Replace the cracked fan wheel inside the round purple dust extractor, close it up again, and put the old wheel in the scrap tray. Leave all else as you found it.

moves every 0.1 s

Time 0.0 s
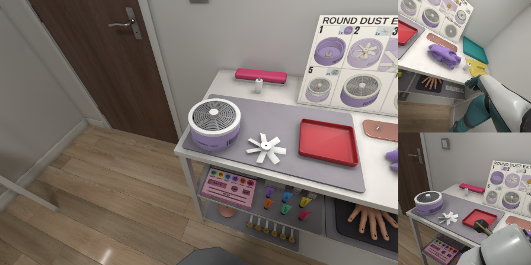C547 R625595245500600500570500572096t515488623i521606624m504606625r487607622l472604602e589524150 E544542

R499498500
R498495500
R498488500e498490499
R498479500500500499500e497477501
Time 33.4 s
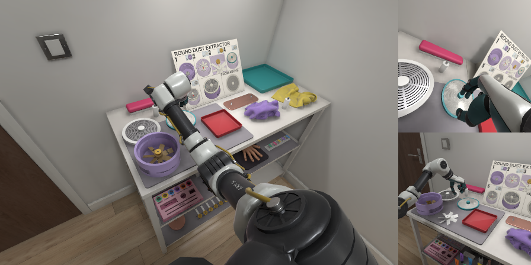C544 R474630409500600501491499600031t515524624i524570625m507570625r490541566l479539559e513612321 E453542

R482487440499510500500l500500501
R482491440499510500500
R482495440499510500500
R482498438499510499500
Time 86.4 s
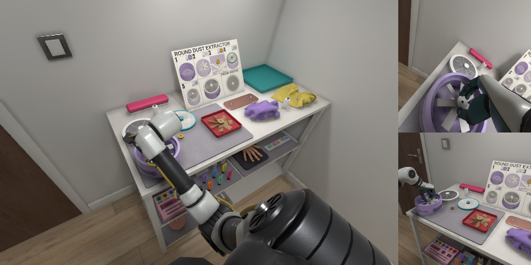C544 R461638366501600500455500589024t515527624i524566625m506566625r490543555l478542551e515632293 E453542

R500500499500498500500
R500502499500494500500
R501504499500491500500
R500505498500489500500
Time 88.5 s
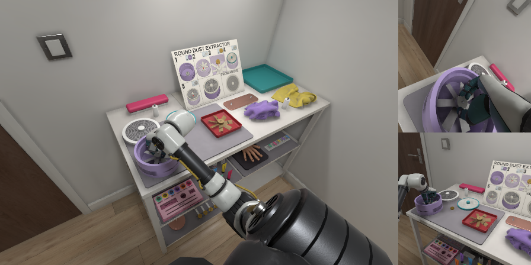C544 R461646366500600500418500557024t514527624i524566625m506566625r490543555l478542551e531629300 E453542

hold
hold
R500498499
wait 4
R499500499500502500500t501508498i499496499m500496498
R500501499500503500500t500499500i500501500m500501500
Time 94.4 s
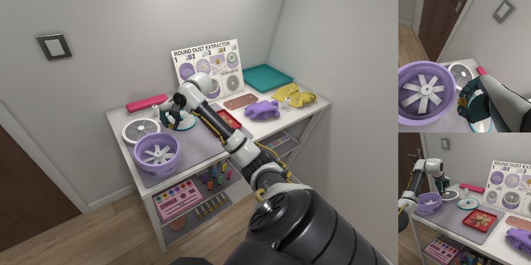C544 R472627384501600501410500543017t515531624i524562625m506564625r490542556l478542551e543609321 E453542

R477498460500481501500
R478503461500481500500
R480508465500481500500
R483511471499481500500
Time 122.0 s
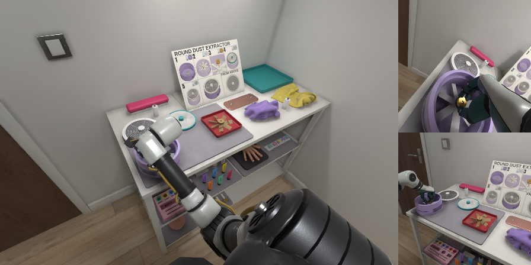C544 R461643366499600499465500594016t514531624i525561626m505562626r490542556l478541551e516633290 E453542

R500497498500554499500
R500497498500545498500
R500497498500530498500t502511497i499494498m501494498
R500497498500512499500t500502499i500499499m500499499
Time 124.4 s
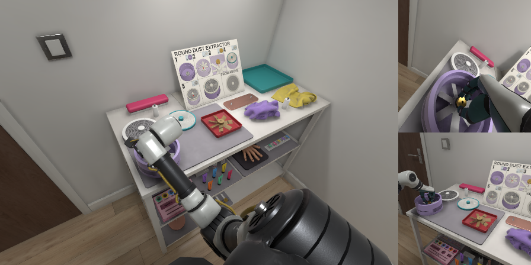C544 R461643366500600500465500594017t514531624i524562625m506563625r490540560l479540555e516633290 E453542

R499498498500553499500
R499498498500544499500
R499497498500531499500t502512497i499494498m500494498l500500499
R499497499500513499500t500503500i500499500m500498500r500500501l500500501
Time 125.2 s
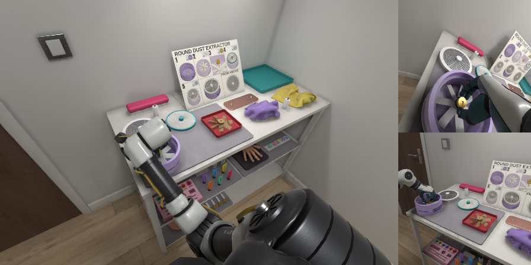C544 R461642366501600500474500597025t514527624i524567625m506567625r490540560l478540554e507633287 E453542

R501498499500442500500i500502500m500502500
R500498499500443500500r500500502l500500502
R500498498500445501500t501500501i499500500r500501503l500500503
R500498498500445501500r500500504
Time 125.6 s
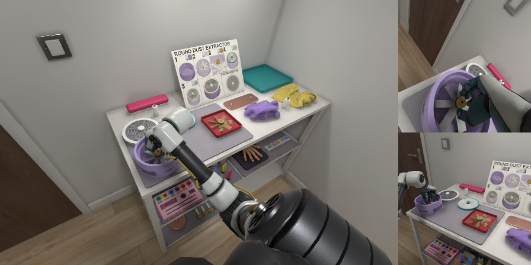C544 R461642366501600501415501552028t515525624i524568625m506568626r491540562l478540556e529629300 E453542

R500498499499443501500r499501503
R500498500499440501500r500500502l500500502
R500498500499439501500t500502500i500499500m500498500r500500503l501499503
R499497500499448501500t500506500i500495500m500494500
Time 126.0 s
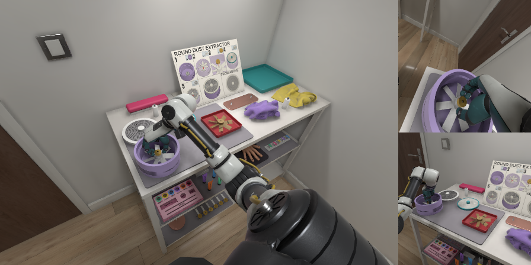C544 R461643366501600501403501477026t515526625i524568625m506567626r490540565l479539559e533619314 E453542

R499497499499461501500
R500497498500477501500t500505500i500495500m500494500
R500498498500490500500t500500499m500496500
Rt500508498i500496499m500497499r500500499l500500499
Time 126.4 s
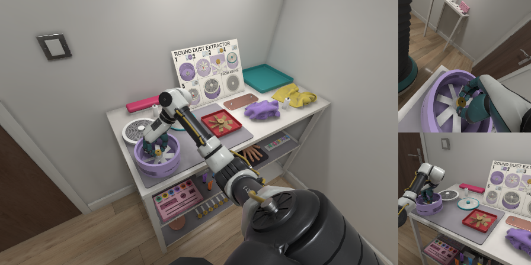C544 R461642366500600500413500450020t515528625i524564626m506562626r490540566l479539560e525615318 E453542

Rt501516495i499493498m500494497r500500497l500500497
Rt502521494i499491497m500492496
R501498499500502500500t502521493r500500497l501500497
R501498498500507500500i498491497m499492496r500500497l501501497
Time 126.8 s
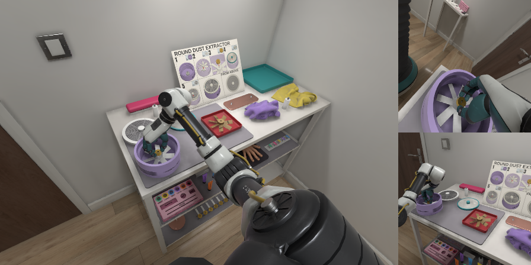C544 R461642366500600500412500452017t515531624i524564626m507561625r490540563l479539557e525615318 E453542

R500498498500513500500
R500498498500520500500i498490497r500500497l500500498
R500497498501526500500r500500497l500500498
R500497498501529500500
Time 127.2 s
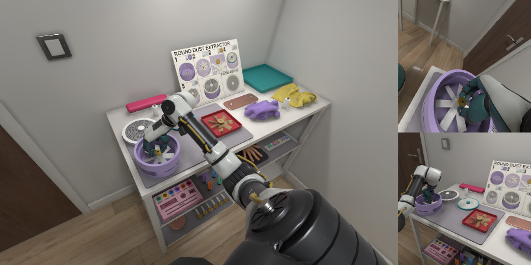C544 R461642366500600500402500479017t514531624i524563625m505562625r491540559l479540554e531617316 E453542

R500497498500530500500r500501497l500501498
R500497498500530501500
R500498498501530500500
R499497498501530500500t505519494r499501499l500501499
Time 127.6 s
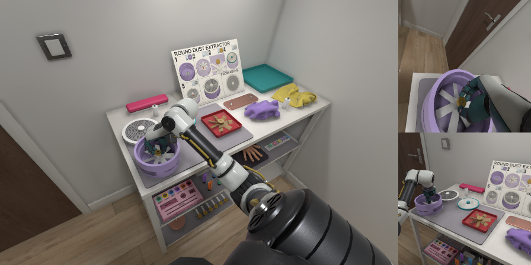C544 R461643366500600500402500519017t514531624i524563625m505562625r491541557l479540552e536621310 E453542

R499497498500530500500
R499497498500530500500
R499498498500530500500r500501499l500501499
R499497498501531500500
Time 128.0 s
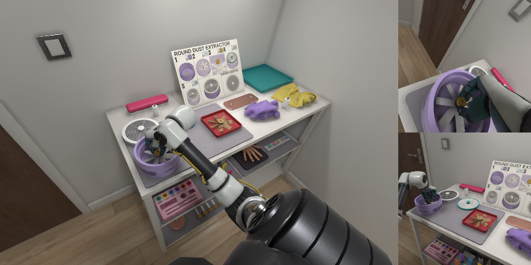C544 R461643366500600500417500555017t514531624i524563625m505562625r490542556l478542551e533627302 E453542

R499497498501531500500
R499497498500530499500
R499497498500530499500
R499497498500530499500
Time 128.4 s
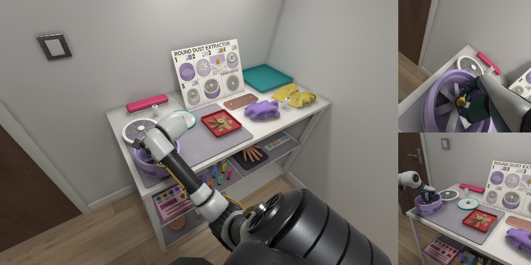C544 R461643366500600500445500584017t514531624i524563625m505562625r490542556l478542551e522632293 E453542

R499497498501530500500
R499497498501530500500
R500498499500498500500
Rt508519494m500490496r500501500
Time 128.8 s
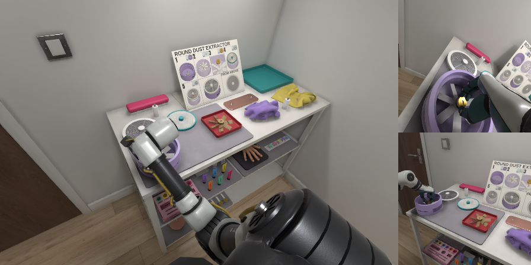C544 R462643366500600500460500592017t513531624i524563625m505562625r490542556l478542551e513634289 E453542

hold
hold
hold
R499498498500508500500
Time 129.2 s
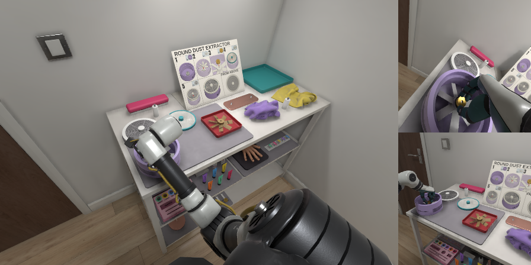C544 R462643366500600500457500590017t515531624i524563626m506561625r490543556l478542551e516633290 E453542

R500498498500516500500
R499498498500521500500
R500498498500521500500
R500498498500521500500
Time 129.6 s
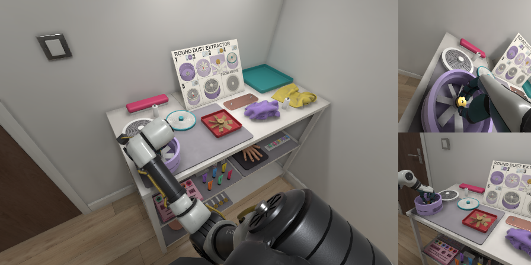C544 R461643366499600500481500598017t512531624i524563625m506562625r490543556l478542551e509633287 E453542

R500498499500520499500
R499498499500518499500t509519494i498490496
R499498499500515499500
R499498499501509500500
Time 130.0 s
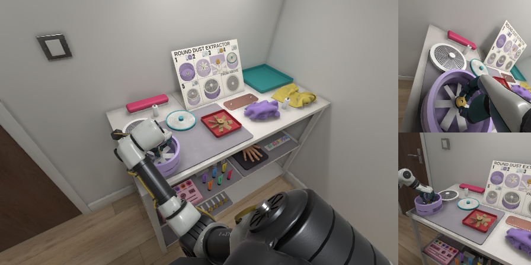C544 R462643366500600500503500600016t511531624i524563625m506561625r490543556l478542551e503632285 E453542

Rt512519494m500492497
hold
hold
R499497499500499500500t507510497i498494498m500496498
R499497499500498500500t499500500i500499500m499500500
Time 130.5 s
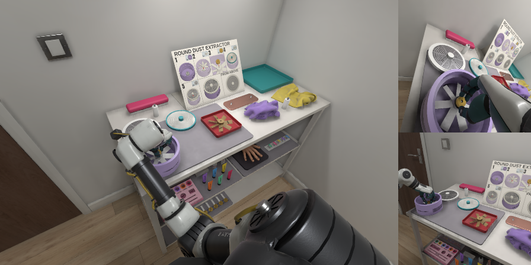C544 R462643366500600500504500600016t511531624i525563625m506561625r490543556l478542551e502632284 E453542

R499494499500496500500t500498500i500502500m500502500
R499490499500496500500t500496500i500504500m500504500
R500480500500495500500t502493500i500507500m501508500r500499502l500499501
R501474503500495500500t503494500i499505500m501508500r500500504l501497503
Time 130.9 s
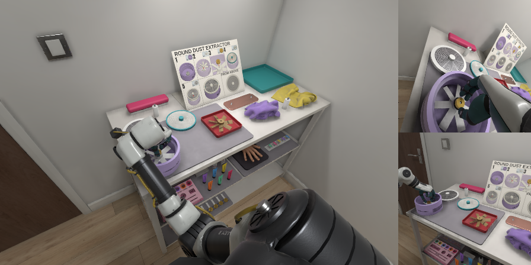C544 R461640366500600500499500600024t511527624i525567625m506565625r490543556l478542551e502632286 E453542

R505472516500494500500t503496500m501505500r500499504l500499504
R510477531500494500500t503499500r500498506l501498504
R514484545500495500500r500498505l500499506
R516490552500495500500r500499504
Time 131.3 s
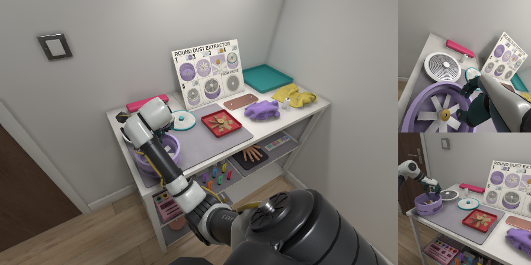C544 R465631377500600500491500600032t514523624i524570625m507570625r490540563l479539556e507627300 E453542

R517495556500495500500
R517499556501494500500r500500502
R516503555501494501500
R516505555501494501500
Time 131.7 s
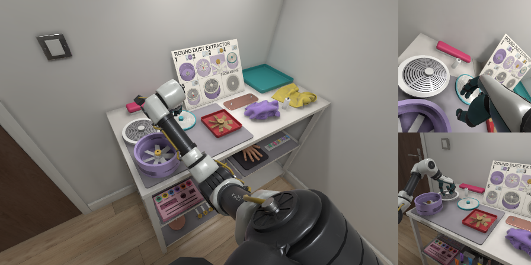C544 R471631398500600499484501599032t515523624i524570625m507570625r490540566l478539559e515618315 E453542

R516508555501495501500
R516511554501495500500
R514515547501495500500
R512516539501494500500
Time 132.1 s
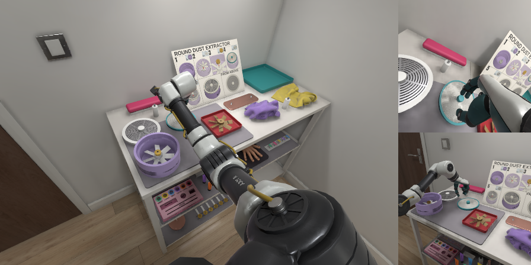C544 R477636419500600498477501597032t515523624i524570625m507570625r490540566l478539559e514607325 E453542

R507515525502495500500
R504512512502496500500
R501508503
R500504500
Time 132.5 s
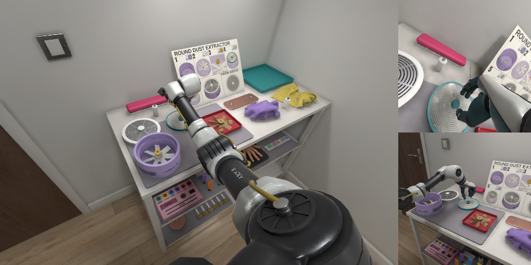C544 R479641427500600499472501596032t515523624i524570625m507570625r490540566l478539559e512602328 E453542

hold
hold
R500498499
hold
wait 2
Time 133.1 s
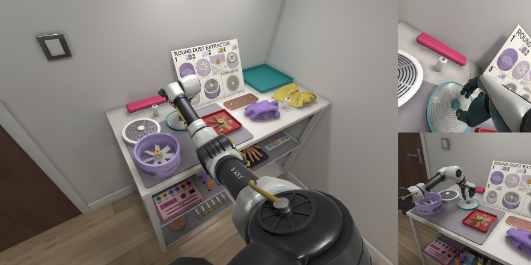C544 R479642427500600500472500596032t515523624i524570625m507570625r490540566l478539559e511602328 E453542

R500505499
R500513500
R499518499
R499515499
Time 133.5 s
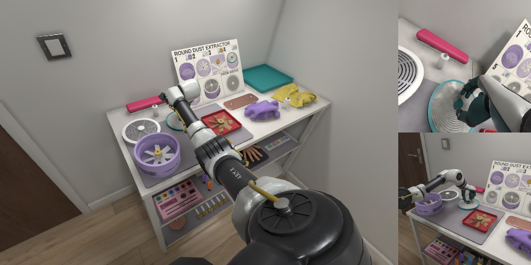C544 R479647427500600500472500596032t515523624i524570625m507570625r490540566l478539559e510602328 E453542

R500509498
R501504498t500505500i500495500m500494500
R501501498500499500500t500511500i500489500m500488500
R500499498500498500500t500511500i500489500
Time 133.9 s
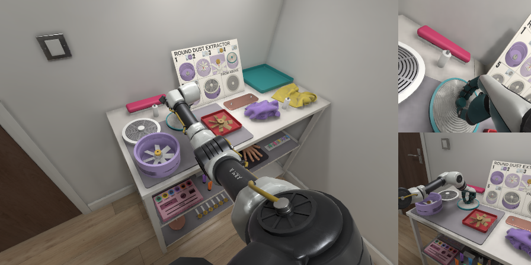C544 R479650427500600500471500596019t515529624i524563625m507563626r490540566l478539559e510603327 E453542

R500497499500498500500t500506500i500496500m500495500
Rt501503499m500498499
Rt502512496i499495498m499494497r500500498l501500499
R500498498t502520493i498491497m499490495r500500497l501501497
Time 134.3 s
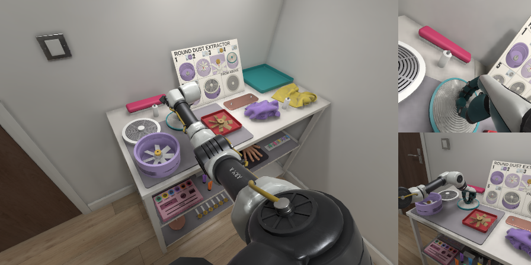C544 R479650427500600499470500595017t515530624i524562625m506562626r490540565l479539559e510602327 E453542

Rt502522492i498489496m499489495
Rt502522492i498488496m500488495r500500497
Rr500500497l500500498
Rt501518494i498490497m500490496l500500498
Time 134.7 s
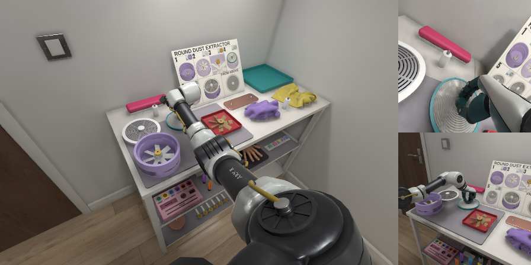C544 R479650427500600500470500595015t515531624i524562625m507561625r490540561l479540555e510602327 E453542

Rr500500497l500500498
R500498497r500500497l500501498
Rl500501498
Rr499501498l500501498
hold
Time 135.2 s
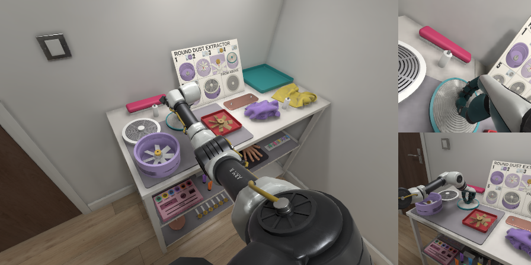C544 R479650427500600500470500595016t515531624i524562625m507561625r490541558l478541552e510603327 E453542

hold
R501491498500498500500r500501499l500501499
R501484498500496500500
R500472498500495500500
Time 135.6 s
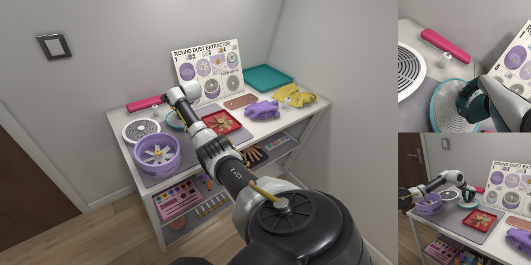C544 R479647427500600500466500594016t515531624i524562625m507561625r490542557l478542551e511602327 E453542

R499465494500494500500r500501499
R495460482500494500500
R492464468500494500500
R487471454500494500500t501520493i499489496m499489495
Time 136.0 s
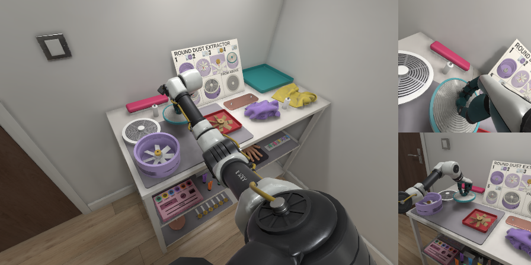C544 R477633419500600500459500591016t515531624i524562625m507561625r490542556l478542551e516605327 E453542

R486477448500494500500t501521492m499488495
R485482444499494500500i498489496
R484485443499494500500
R483489442499494500500
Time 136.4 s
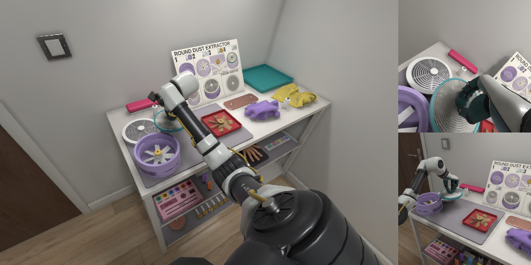C544 R471627399500600501452499588015t515531624i524561625m506561625r490542556l478542551e523614320 E453542

R483492442499494500500
R483495443499494500500
R483497442499494500500
R485500447499494500500
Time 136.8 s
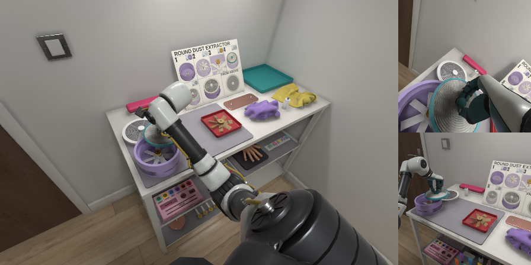C544 R464625377500600501445500584015t515531624i524561625m506561625r490542556l478542551e522622310 E453542

R487503453499494500500
R490506467499495500500
R494507480499496500500
R497505491
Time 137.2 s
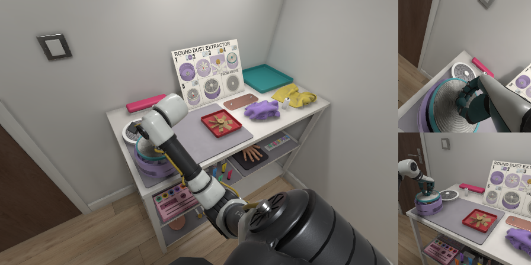C544 R461628366500600500440500580015t515531624i524561625m506561625r490542556l478542551e518628301 E453542

R499503495
R499500497
hold
hold
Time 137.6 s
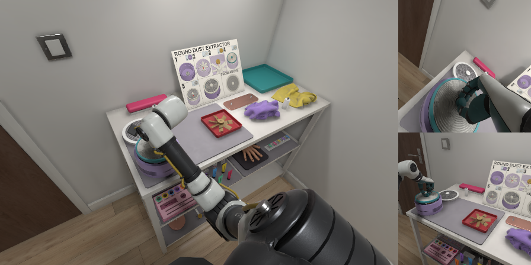C544 R461629365500600499440501580015t515531624i524561625m506561625r490542556l478542551e518629300 E453542

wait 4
R500498499
hold
hold
R500499499
R500500500
R500502500
R500503500
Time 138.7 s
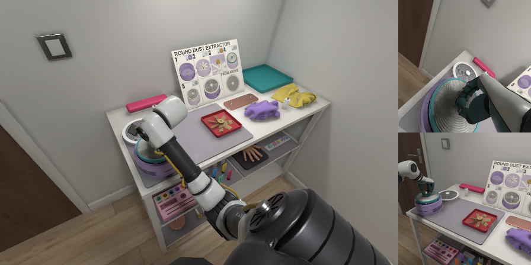C544 R461630366500600499440501580015t515531624i524561625m506561625r490542556l478542551e518629300 E453542

R500504499
R500504499
R499504498
R499504498
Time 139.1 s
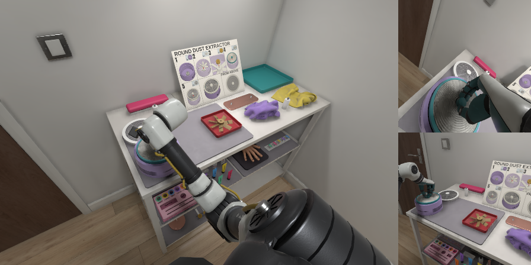C544 R461632366500600499440501580015t515531624i524561625m506561625r490542556l478542551e519629299 E453542

R500504498t500521493
R500504499
R500504499
R500504499
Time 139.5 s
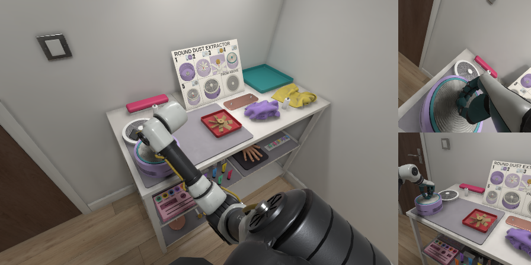C544 R461634366500600499440501580015t513531624i524561625m506561626r490542556l478542551e520630298 E453542

R500504499
R500503499
R500502499
hold
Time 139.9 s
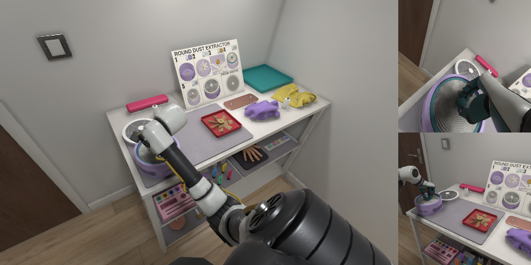C544 R461636366500600499440500580015t513531624i524561625m506561625r490542556l478542551e520630297 E453542

R500499498t503521493
R500499498
hold
Rt502516495i499492498m500491496
R500499499500501500500t501506499i500497500m500497499
R500499499500503500500t500499500i500501500m500501500
R500496498t500497500i499503500m500503500
